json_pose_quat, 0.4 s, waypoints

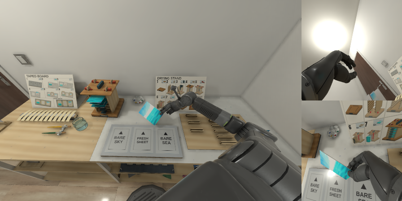R 438 -329 138, 12 79 -60, 65 -52 -55, 0, tips 14 39 124, 24 52 125, 6 50 125, -10 43 56, -22 42 51. L 436 532 205, 98 18 0, -3 15 -99, 13, tips 15 -33 124, 24 -61 126, 6 -61 125, -10 -40 66, -22 -39 60. Base. Head -29 42. Camera 63 -41 673, 65 -36 -67, -48 -88 0
{"right": {"position": [0.438, -0.329, 0.138], "rotation": [0.396, -0.847, -0.290, -0.204], "gripper": 0.000, "thumb": [0.014, 0.039, 0.124], "index": [0.024, 0.052, 0.125], "middle": [0.006, 0.050, 0.125], "ring": [-0.010, 0.043, 0.056], "little": [-0.022, 0.042, 0.051]}, "left": {"position": [0.436, 0.532, 0.205], "rotation": [0.578, -0.507, 0.493, -0.408], "gripper": 0.013, "thumb": [0.015, -0.033, 0.124], "index": [0.024, -0.061, 0.126], "middle": [0.006, -0.061, 0.125], "ring": [-0.010, -0.040, 0.066], "little": [-0.022, -0.039, 0.060]}, "base": [0.000, 0.000, 0.000], "head": [-0.500, 0.729]}

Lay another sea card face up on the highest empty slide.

{"right": {"position": [0.480, -0.167, 0.137], "rotation": [0.509, -0.834, -0.085, -0.195], "thumb": [0.013, 0.051, 0.120], "index": [0.023, 0.048, 0.123], "middle": [0.005, 0.043, 0.121], "ring": [-0.011, 0.043, 0.055], "little": [-0.021, 0.041, 0.051]}, "left": {"position": [0.437, 0.533, 0.204], "thumb": [0.015, -0.032, 0.124], "index": [0.023, -0.061, 0.126], "little": [-0.021, -0.039, 0.060]}}
